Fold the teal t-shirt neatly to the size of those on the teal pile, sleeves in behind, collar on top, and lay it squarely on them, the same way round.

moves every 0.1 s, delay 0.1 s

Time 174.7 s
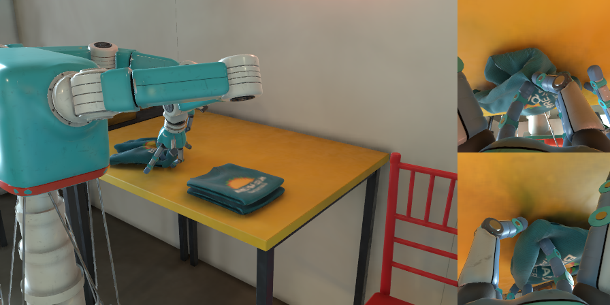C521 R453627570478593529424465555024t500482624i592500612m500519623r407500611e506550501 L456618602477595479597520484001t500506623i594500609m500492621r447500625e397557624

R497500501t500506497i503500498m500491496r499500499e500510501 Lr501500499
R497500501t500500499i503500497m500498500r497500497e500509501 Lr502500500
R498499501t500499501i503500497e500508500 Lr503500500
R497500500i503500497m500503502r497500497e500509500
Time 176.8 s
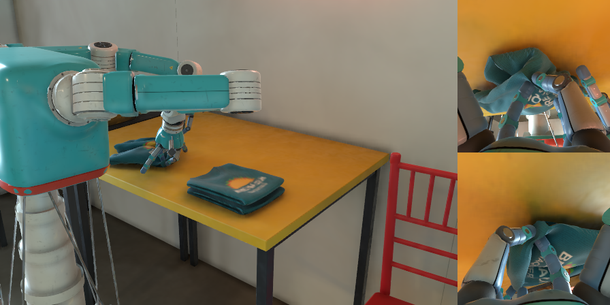C521 R451628571478593529424465555003t500494623i597500607m500510622r416500618e506557501 L456618602477595479597520484001t500506623i594500609m500492621r452500623e397557624

Rr501500501
hold
Rm500495498
Rr498500499
R499498500
Rm500495497r498500499
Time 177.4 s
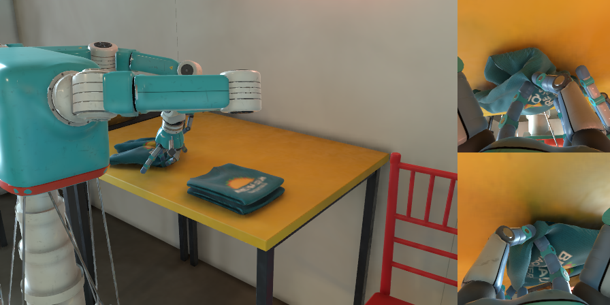C521 R451628571478593529424465555002t500494623i597500607m500509622r416500618e506557501 L456618602477595479597520484001t500506623i594500609m500492621r452500623e397557624

Rr498500499
R500498499
hold
Rr499500499
R499498499
Rr498500499
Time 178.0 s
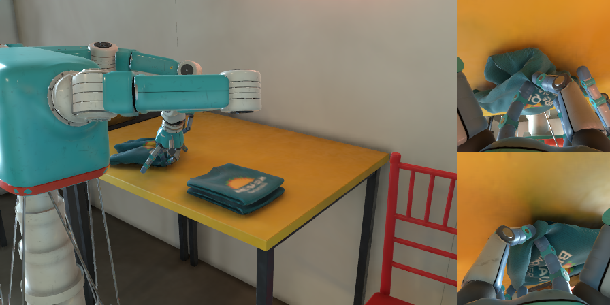C521 R451628571478593529424465555002t500494623i597500607m500509622r416500618e506557501 L456618602477595479597520484001t500506623i594500609m500492621r452500623e397557624

hold
Rr498500499
R499497500r498500499 L499498500
R499491500500499498500r498500499 L499494500500501499500
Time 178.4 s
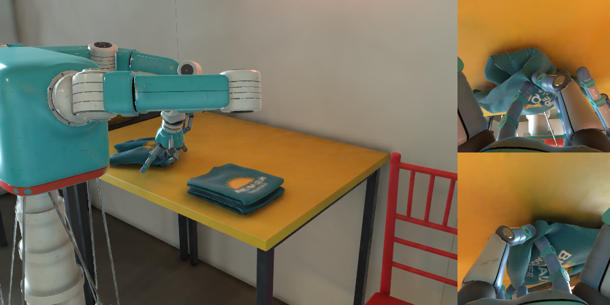C521 R451628571478593529424465555002t500494623i597500607m500509622r416500618e506557501 L456618602477595479597520484001t500506623i594500609m500492621r452500623e397557624

R499485499500498497500 L499491501
R498482499501497497500 L500489501500501498500
R499483499501497497500r501500500 L500490501
R499483500500497497500 L500490501501501499500
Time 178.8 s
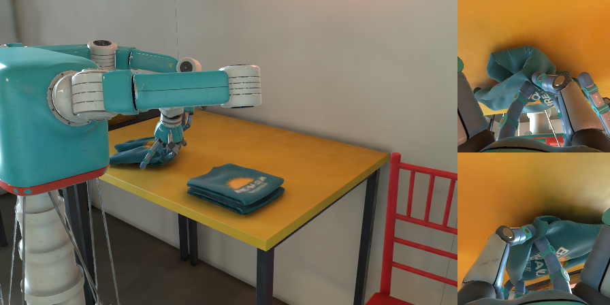C521 R451622571480594529421467552002t500494623i597500607m500509622r414500617e506552501 L456615603478595479597518482001t500506623i594500609m500492621r452500623e396555625

R498482500500497497500r503500502e499486503 L499489501501501499500
R498482500500497497500r505500503e498485503 L499489501501501499500e500496502
R499482499500497497500e498486502 L499490501501501499500e498492502
R499483499500497497500r502500501 L499491501500501499500e497493503
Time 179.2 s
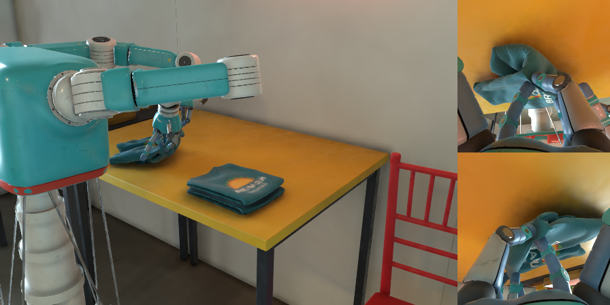C521 R451615571483595528418471549002t500494623i597500607m500509622r418500619e505546503 L456611604479596480597517481001t500506623i594500609m500492621r452500623e396552626

R499483499500497497500r501500501 L499489501500501498500
R498482499500497497500r501500501 L499489501
R498481500500497497500r501500500 L500488501501501499500
R498480500500498497500r498500499 L500485501500501499500
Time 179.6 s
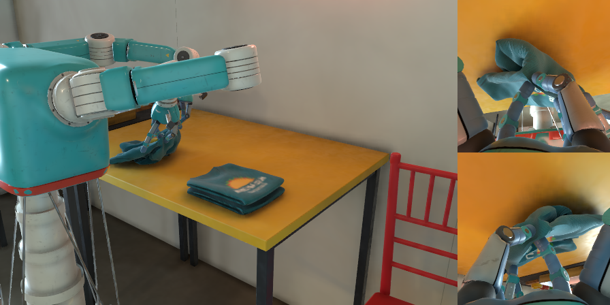C521 R451608571486595527414475545002t500494623i597500607m500509622r420500620e504542503 L456607604481596481597515480001t500506623i594500609m500492621r452500623e395549627

R499480500499499497500r498500499 L499480501500501498500
R499479501499499497500r499500499 L499478502500501498500
R499478501499499497500r498500499 L499478502500501498500
R499478501499499497500 L500478501499501498500
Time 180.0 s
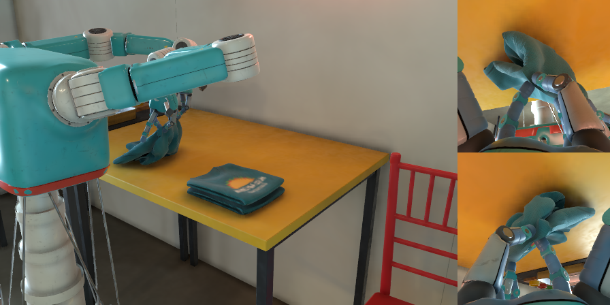C521 R451601572489596526413479544002t500494623i597500607m500509622r418500620e503538504 L456601605483597481597513479001t500506623i594500609m500492621r452500623e394546628

R499478501499499497500r500500499 L499478501499501498500
R499479501498499497500r499500499 L499479502500501498500
R499479501498499497500r500500499e494484504 L499478502500501498500
R499478500499499497500r503500502 L500478501500501498500
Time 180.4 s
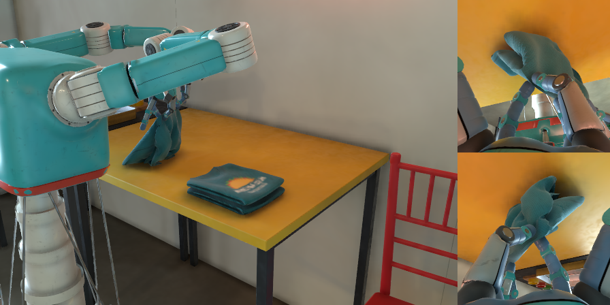C521 R450591573493597523411484543002t500494623i597500607m500509622r418500619e501530506 L456591606486597481597510477001t500506623i594500609m500492621r452500623e392540630

R499478500499500496500r505500503 L499478501500501498500
R499478501499500496500r505500503 L499478501500501498500
R499479501499499497500r502500501 L499478502499501498500
R499478501499499497500 L499478502499501498500
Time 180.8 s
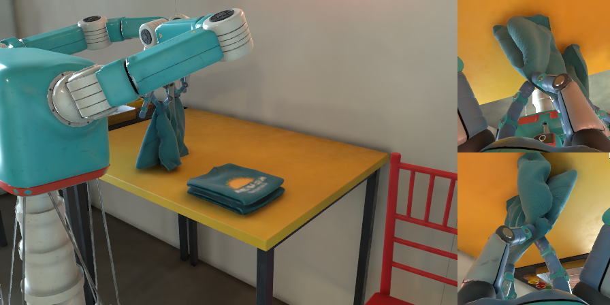C521 R451583573498598521410489542002t500494623i597500607m500509622r421500621e499526507 L456583607488597481597507476001t500506623i594500609m500492621r452500623e391537630

R499478500498499497500 L500478501500501498500
R499478500498499497500r501500500 L499478501500501498500
R499479500499499497500 L499478502500501498500
R499479501499499497500 L499478502499501498500
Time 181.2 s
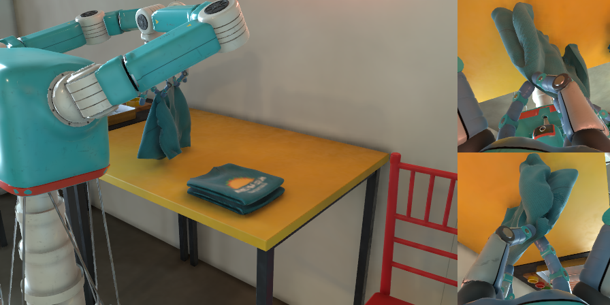C521 R451573574502598519409494541002t500494623i597500607m500509622r422500621e496520508 L456573608491597480596504474001t500506623i594500609m500492621r452500623e390531629

R499478501499499497500r502500501 L499479501499501498500
R499478501499499497500r503500501 L499479501500501498500
R498480500499499497500 L499480501500501498500
R498488499499500498500 L499487501
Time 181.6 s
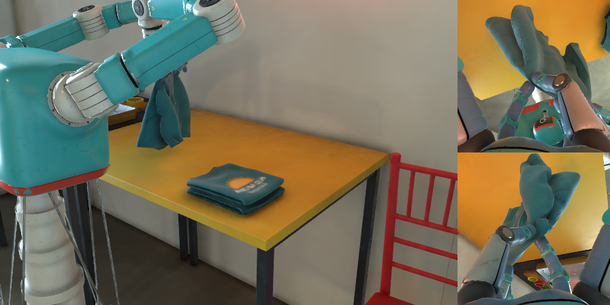C521 R451565575506598517408498540002t500494623i597500607m500509622r425500622e493515510 L456565609493598479596501473001t500506623i594500609m500492621r452500623e389527628

R499495500r502500501
Rr502500501
R500499499 L500499499
Rr501500500
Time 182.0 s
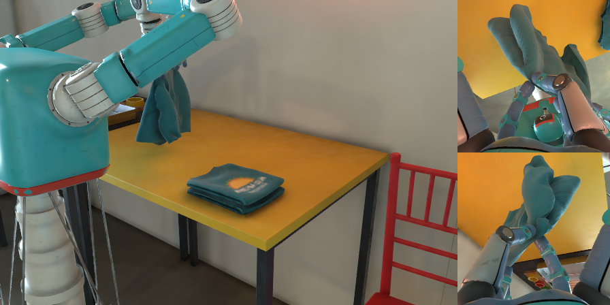C521 R451563575507598516408500540002t500494623i597500607m500509622r427500623e493515510 L456563609494597479596500472001t500506623i594500609m500492621r452500623e389527628

hold
hold
R499499498r501500500
Rr502500500
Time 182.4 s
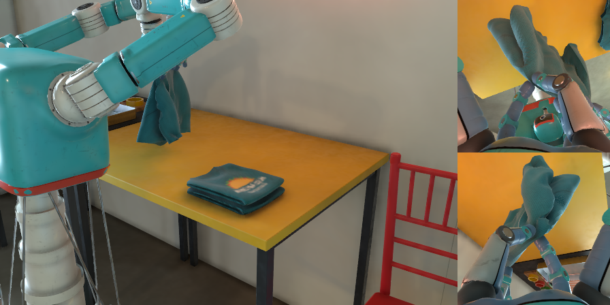C521 R451563575507598516408500540002t500494623i597500607m500509622r428500623e493515510 L456563609494597479596500472001t500506623i594500609m500492621r452500623e389527627

hold
Rr502500500
Rr503500501
Rr503500501
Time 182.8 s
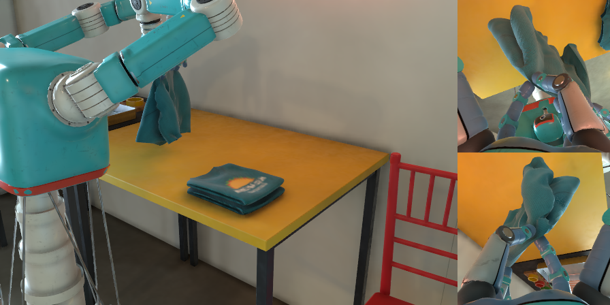C521 R450563574507598516408500540002t500494623i597500607m500509622r431500623e493515510 L456563609494597479596500472001t500506623i594500609m500492621r452500623e389527627

Rr503500501
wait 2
Rr501500500
hold
Rr501500500
R499498500500499500500r501500500 L498499500 B500500499
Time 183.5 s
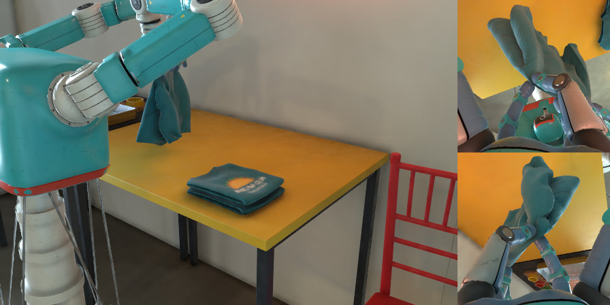C521 R450563574507598516408500540002t500494623i597500607m500509622r434500624e493515510 L456563609494597479596500472001t500506623i594500609m500492621r452500623e389527627

Rr501500500 B500500497
R498499500r501500500 L498498501 B500500495
R498499500r501500500 B500500492
R498498500r501500500 L497498501500499500500 B500500490
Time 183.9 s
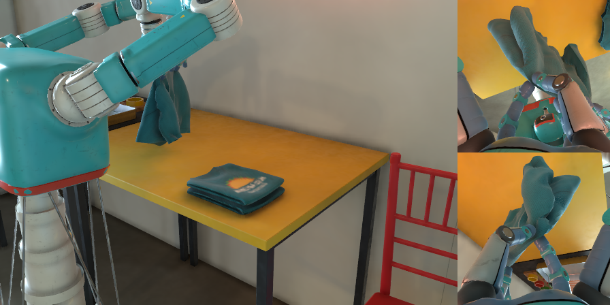C521 R451563574507598516408500540002t500494623i597500607m500509622r436500624e493515510 L457563609493597479596500471001t500506623i594500609m500492621r452500623e390527628

R498498501500499500500r501500500 L496498502 B500499488
R497499503500498500500r501500500 L496499503500499500500 B500499487
R497499504500498500500r501500500 L495499504500498500500 B500498486
R496498505500498500500r501500500 L493498505500497500500 B500498484
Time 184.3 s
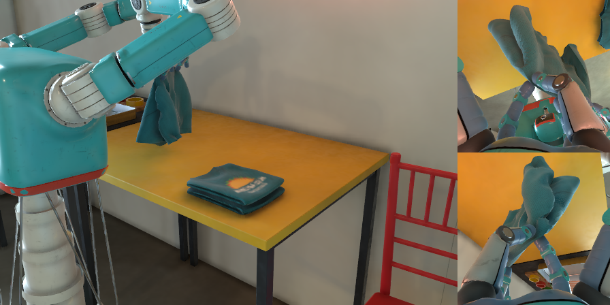C521 R451563573507598516409500541002t500494623i597500607m500509622r437500624e491515507 L458563608493597479595500470001t500506623i594500609m500492621r452500623e391527630

R496498505500497500500r501500500 L492498506500497500500 B500497483
R495498506500497499500r501500500 L492499507500497500500 B500497482
R495499507500497500500r501500500 L491499508501497500500 B500496481
R494499508500497500500r501500500 L490498509501497500500 B500495480
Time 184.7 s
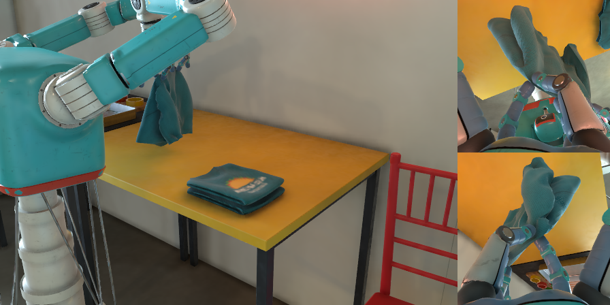C521 R451563573508598516409500542002t500494623i597500607m500509622r438500624e489515505 L458563607493597479595500470001t500506623i594500609m500492621r452500623e392527633

R495498508501496500500r501500500 L490498509500496500500 B500494480
R494498508501496500500r501500500 L490498509500496500500 B500493478
R494499508500496500500 L489498510500496500500 B500492477
R494499509500496500500r501500500 L488499510500496500500 B500491476
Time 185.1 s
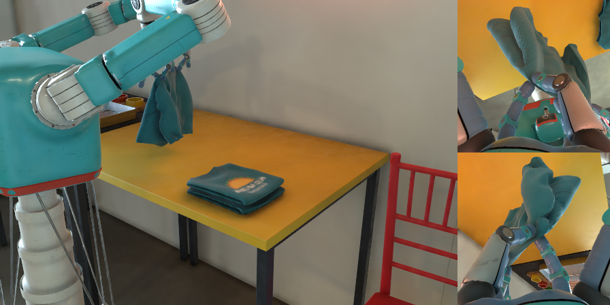C521 R452563572507598516410500543002t500494623i597500607m500509622r439500624e485515502 L459563606493598479595500469001t500506623i594500609m500492621r452500623e395526638

R493499510500496500500 L488499511500496500500 B501490475
R493498510500496500500r501500500 L488498511500496500500 B501489474
R493498510500495500500 L488498511500496500500 B501488476
R492498511500495500500r501500500 L486498512500495500500 B502487474
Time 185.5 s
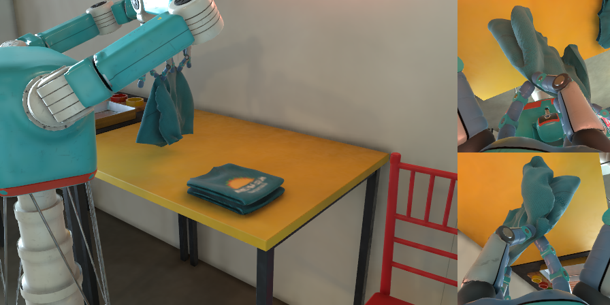C521 R451563572507598516410500543002t500494623i597500607m500509622r440500624e481516499 L459563606493598479595500468001t500506623i594500609m500492621r452500623e397526643

R492498510500495500500 L486498511500495500500 B502486474
R494499510500495500500r501500500 L488499512500495500500 B502485476
R492499511500495499500 L487499513500495500500 B503485473
R492498510501496499500r501500500 L487498511500496500500 B504484473
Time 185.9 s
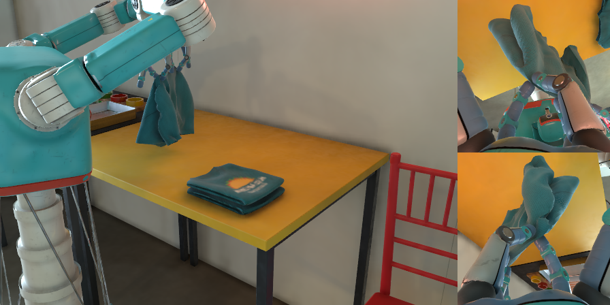C521 R451563571508598516410500544002t500494623i597500607m500509622r441500624e477516497 L459563605493598479595500468001t500506623i594500609m500492621r452500623e399526648

R494499510500496500500 L487498511500496500500 B504482477
R493499512500495500500 L486499514500495500500 B503481479
R491498512500494500500r501500500 L485498514500495500500 B503481479
R490498510500495500500 L486498511500495500500 B503480477
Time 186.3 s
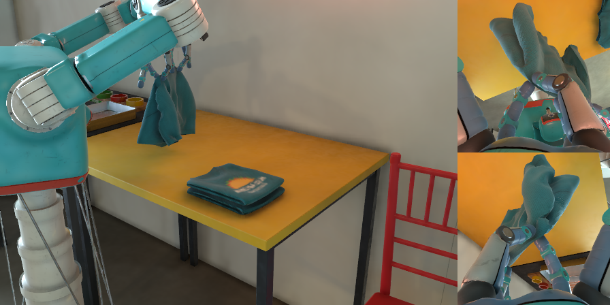C521 R451563572508598516410500543002t500494623i597500607m500509622r442500624e473516495 L458563606493598479595500468001t500506623i594500609m500492621r452500623e401526653

R494498508500496500500 L489499509500496500500 B503479479
R494499509500496500500r501500500 L489499510500496500500 B503478481
R493498509500496500500 L487498510500496500500 B504477482
R493498509500496500500 L488498509500496500500 B503476484
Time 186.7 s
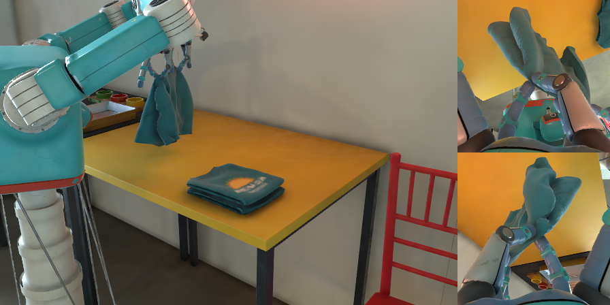C521 R451563571508598516410500544002t500494623i597500607m500509622r442500624e469517494 L459563605493598479595500468001t500506623i594500609m500492621r452500623e404526657

R494499509500496500500r501500500 L490499510500496500500 B503475489
R493499509500496500500 L489498511500496500500 B503475487
R495498506501497500500 L491498507 B503474488
R496498504501498500500r501500500 L492498505500498500500 B502474490
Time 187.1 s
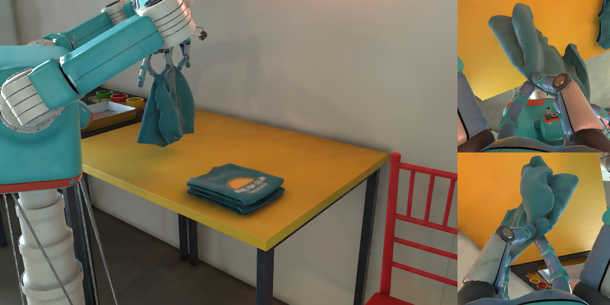C521 R451563573507598516409500542002t500494623i597500607m500509622r443500624e468517495 L458563607493597479595500470001t500506623i594500609m500492621r452500623e404527660

R495498504500498500500 L493499505500498500500 B502474490
R495498504 L494498504500498500500 B502473489
R498499502500499500500 L496499503 B502473493
R498499502500498500500r501500500 L495498503500499500500 B502472495
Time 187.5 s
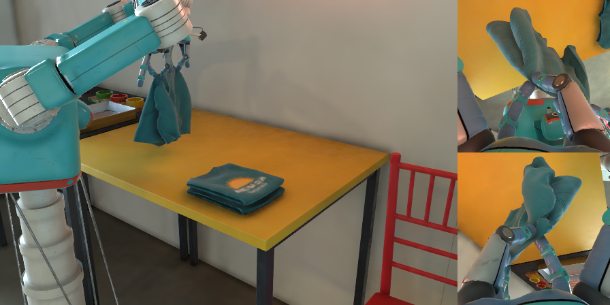C521 R451563573507598516409500542002t500494623i597500607m500509622r443500624e466517495 L458563607493597479595501470001t500506623i594500609m500492621r452500623e405527662

R496498502 L494498503500498500500
R497499502 L496498502
R498499502500499500500 L498499502
L498499502
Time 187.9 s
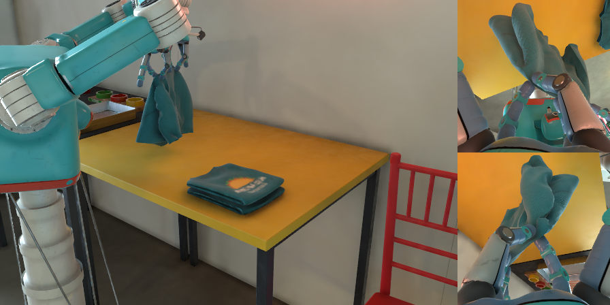C521 R450563573507598516409500541002t500494623i597500607m500509622r444500624e465517495 L457563608493597479596500471001t500506623i594500609m500492621r452500623e404527663

hold
hold
hold
hold
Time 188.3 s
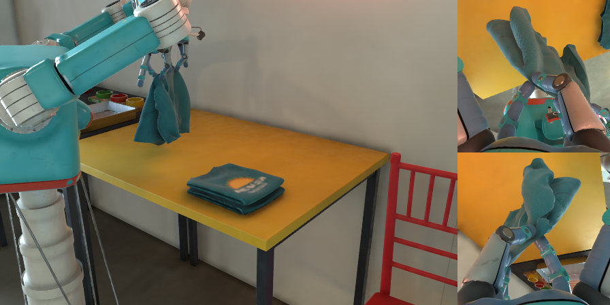C521 R450563574507598516408500540002t500494623i597500607m500509622r444500624e465517495 L456563608493597479596501471001t500506623i594500609m500492621r452500623e404527663

B500500500
hold
hold
R498499501 L498498501
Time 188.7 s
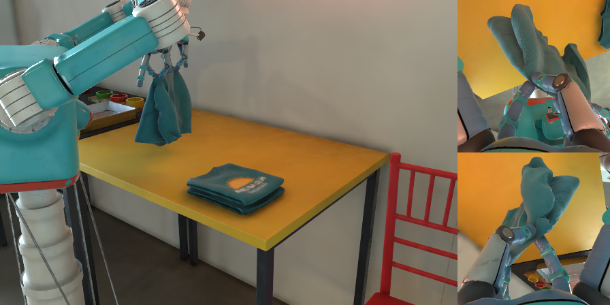C521 R450563573507598516409500541002t500494623i597500607m500509622r444500624e465517495 L456563608493597479596501470001t500506623i594500609m500492621r452500623e404527663

hold
hold
hold
hold
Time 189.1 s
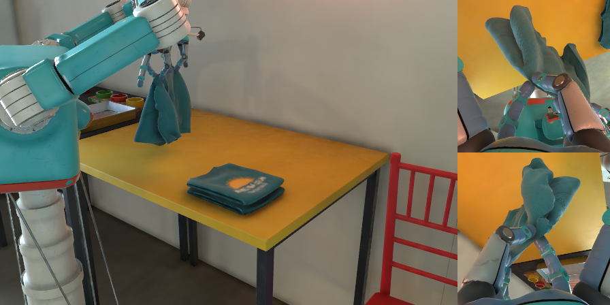C521 R450563574507598516409500540002t500494623i597500607m500509622r444500624e465517496 L456563608493597479596501471001t500506623i594500609m500492621r452500623e404527663

hold
R499498499
hold
L500499499
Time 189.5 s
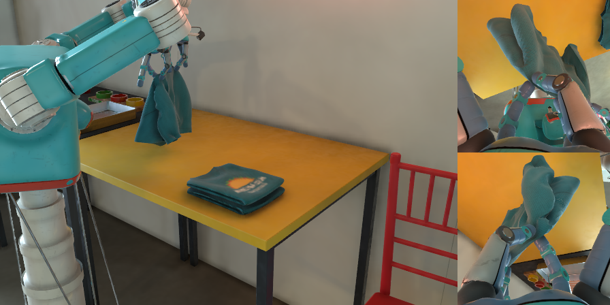C521 R450563574507598516408500540002t500494623i597500607m500509622r444500624e465517496 L456563609493597479596501471001t500506623i594500609m500492621r452500623e404527663

R500499499
hold
hold
hold
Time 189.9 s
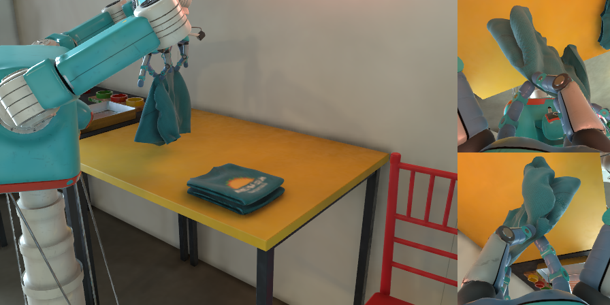C521 R450563574507598516408500540002t500494623i597500607m500509622r444500624e465517496 L456563608493597479596501471001t500506623i594500609m500492621r452500623e404527663

hold
hold
hold
hold
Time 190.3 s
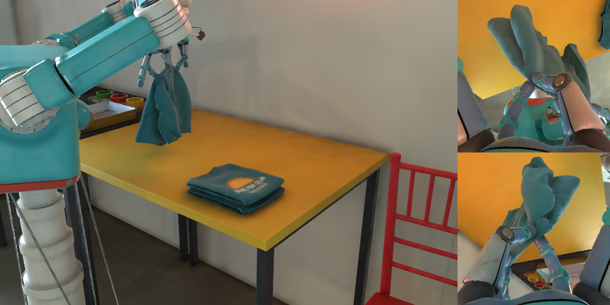C521 R450563574507598516408500540002t500494623i597500607m500509622r444500624e465517496 L456563608493597479596501471001t500506623i594500609m500492621r452500623e404527663

hold
hold
hold
hold
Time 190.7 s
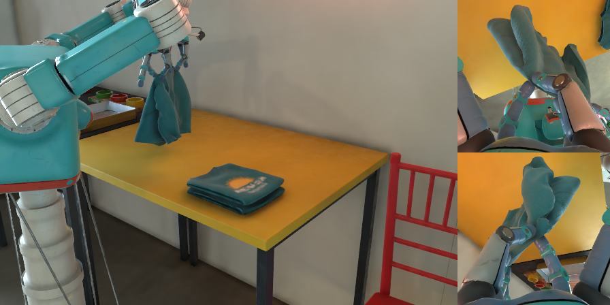C521 R450563574507598516408500540002t500494623i597500607m500509622r444500624e465517496 L456563608493597479596501471001t500506623i594500609m500492621r452500623e404527663

hold
R495498500 L496497500
R491497501500501500500 L493497501500501500500
R488496502500502500500 L491497502500502500500
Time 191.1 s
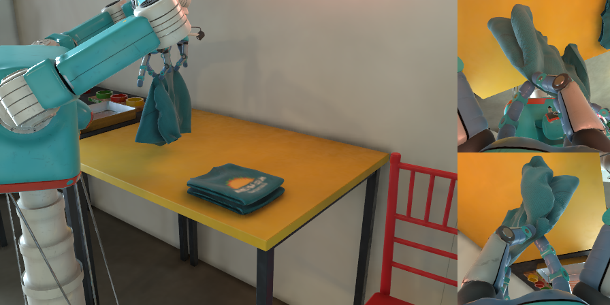C521 R449563574507598516409500541002t500494623i597500607m500509622r444500624e465517496 L455563609493597479596501470001t500506623i594500609m500492621r452500623e403527664

R487496503500502500500 L490497502500502500500
R486497503500502500500 L490496503500502500500
R485497504500503500500 L489496503500503500500
R484496504500503500500 L487496503500503500500
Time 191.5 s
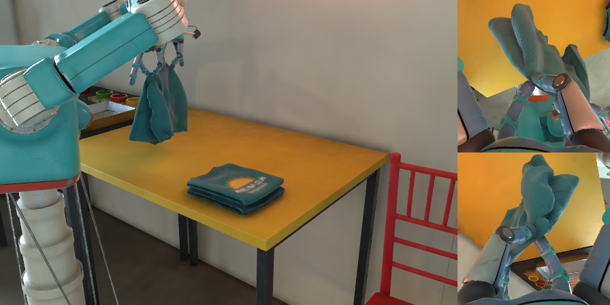C521 R443562576507598516410500544002t500494623i597500607m500509622r444500624e463515499 L451562610492597479594501467001t500506623i594500609m500492621r452500623e400526665

R484495504500503500500 L486496503500503500500
R482496504500503500500 L486496503500503500500
R482496504500503500500 L485496504500503500500
R481496504500503500500 L485495504500503500500
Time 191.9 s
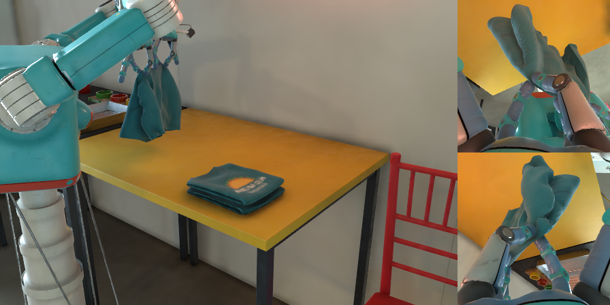C521 R437561578508598515412500548002t500494623i597500607m500509622r444500624e459512503 L445561612491597479593501463001t500506623i594500609m500492621r452500623e396526668

R481496505500503500500 L485495504501503499500
R481496505500503500500 L485495503501504500500
R480495504500503500500 L485495503500504500500
R481495504500503500500 L485496503500503500500
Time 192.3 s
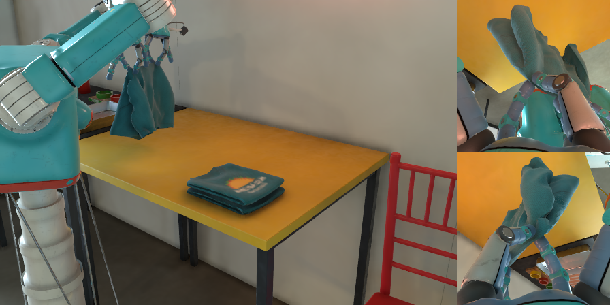C521 R429559581509598515415500552002t500494623i597500607m500509622r444500624e455510508 L439559614490598480591500458001t500506623i594500609m500492621r452500623e392526670

R481496504500503500500 L485496504500503500500
R482496504501503500500 L486496504500503500500
R483496504501503500500 L487496504500503500500
R484496504500503500500 L487496503500503500500
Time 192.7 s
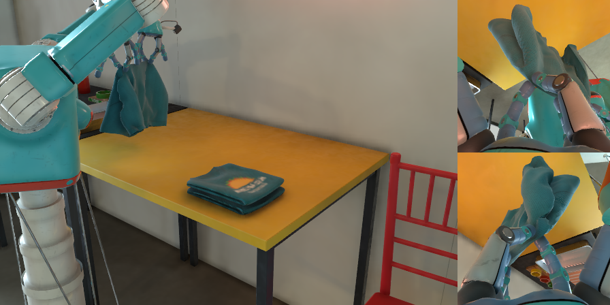C521 R422558583510598515417500555002t500494623i597500607m500509622r444500624e452508510 L434558616490598481589500455001t500506623i594500609m500492621r452500623e388526672

R485496504 L488496503500502500500
R486497503500502500500 L489496502500502500500
R487497502500502500500 L490496502500502500500
R488497502500502500500 L491497502500502500500
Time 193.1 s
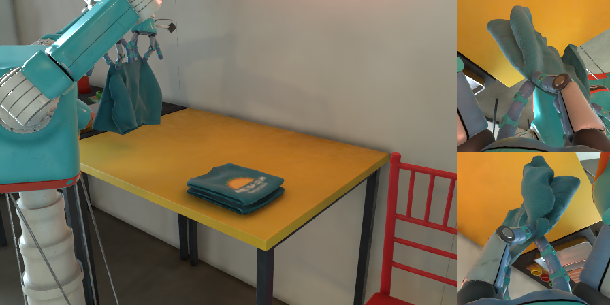C521 R416557585510598514419500559002t500494623i597500607m500509622r444500624e447506515 L429557617489598481587500451001t500507623i594500609m500492621r452500623e383525674

R490497502500502500500 L493498502500502500500
L496498501
R498499500
hold
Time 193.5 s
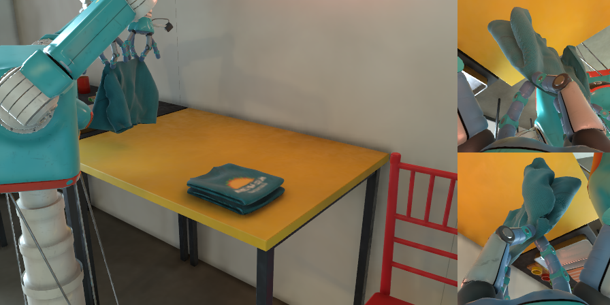C521 R413557585510598514420500560002t500494623i597500607m500509622r444500624e445505516 L427557618489598481586500450001t500507623i594500609m500493621r452500623e382525674

hold
hold
hold
Re494491496
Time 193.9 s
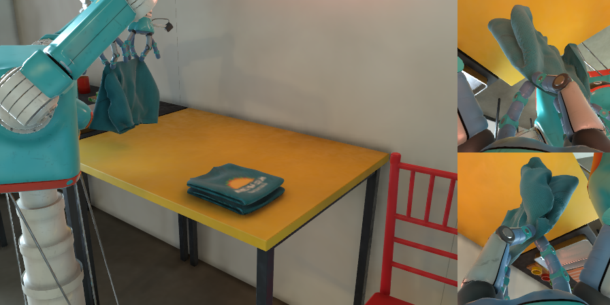C521 R413557586510598514420500560002t500494623i597500607m500509622r444500624e445505516 L427557618489598481587500450001t500507623i594500609m500493621r452500623e382525674

Re488482493
Re485480492
hold
hold
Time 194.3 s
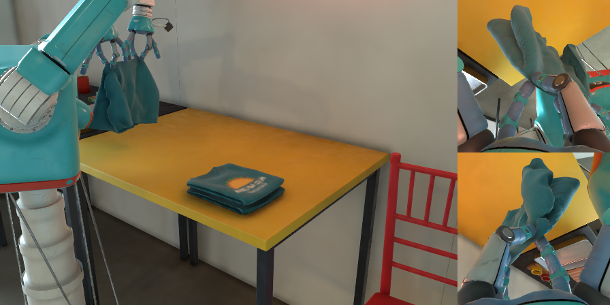C521 R413557585511598514420500560002t500494623i597500607m500509622r444500624e440499513 L427557618489598481587500450001t500507623i594500609m500493621r452500623e382525674

hold
B498500500
B489500500
B475500499
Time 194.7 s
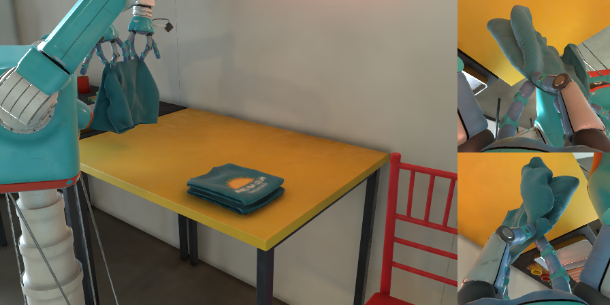C521 R413557585510598514420499560002t500494623i597500607m500509622r444500624e438499513 L426557617489597481587500450001t500507623i594500609m500493621r452500623e379525674

B461500497
B453501496
B454501496
B462501496
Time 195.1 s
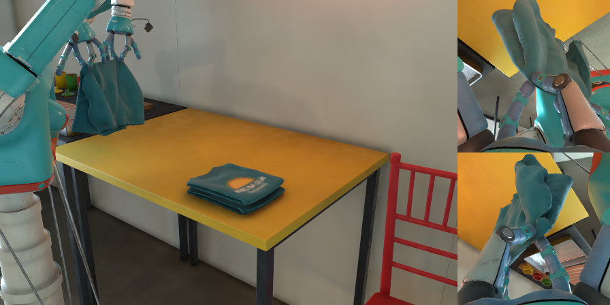C521 R394556579511598514420500560002t500494623i597500607m500509622r444500624e421499507 L407556612489598481587500450001t500507623i594500609m500493621r452500623e362525668

B476501497
B490501496
B497501491
B499501481
